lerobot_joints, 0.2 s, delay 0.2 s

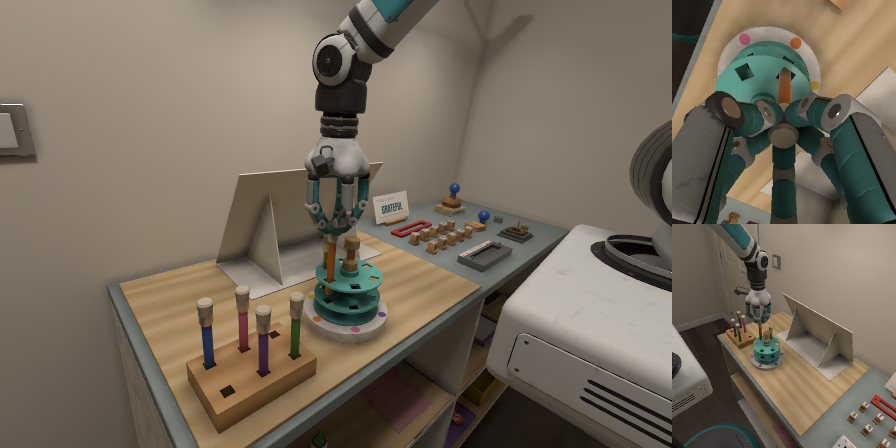R joints -13 11 122 -1 47 37, 473 95 221, -2 -1 -100, 92 -40 -1, 15, tips 0 -16 146, 15 -5 146, 9 12 147, -9 13 146, -15 -5 147. Torso joints 779. Base. Camera 111 480 420, 64 -69 -35, -71 -70 8
{"j1.pos": -13.1, "j2.pos": 11.5, "j3.pos": 122.3, "j4.pos": -0.6, "j5.pos": 47.3, "j6.pos": 37.2, "grip.pos": 9, "thumb_x.pos": 0.0, "thumb_y.pos": -15.7, "thumb_z.pos": 146.4, "index_x.pos": 14.5, "index_y.pos": -4.7, "index_z.pos": 146.2, "middle_x.pos": 8.8, "middle_y.pos": 12.0, "middle_z.pos": 147.3, "ring_x.pos": -9.3, "ring_y.pos": 12.6, "ring_z.pos": 146.3, "little_x.pos": -15.2, "little_y.pos": -4.7, "little_z.pos": 146.9, "t1.pos": 779.1, "forward.pos": 0.0, "left.pos": 0.0, "turn_left.pos": 0.0}

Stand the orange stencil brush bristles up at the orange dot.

{"j1.pos": -13.1, "j2.pos": 15.6, "j3.pos": 123.5, "j4.pos": -0.7, "j5.pos": 41.8, "j6.pos": 37.3, "grip.pos": 0, "thumb_x.pos": 0.0, "thumb_y.pos": -6.7, "thumb_z.pos": 141.9, "index_x.pos": 3.5, "index_y.pos": -2.7, "index_z.pos": 140.2, "middle_x.pos": 0.3, "middle_y.pos": -0.4, "middle_z.pos": 138.9, "ring_x.pos": -1.7, "ring_y.pos": 2.4, "ring_z.pos": 139.8, "little_x.pos": -1.9, "little_y.pos": -1.0, "little_z.pos": 139.3, "t1.pos": 779.1, "forward.pos": -0.1, "left.pos": 0.0, "turn_left.pos": 0.0}
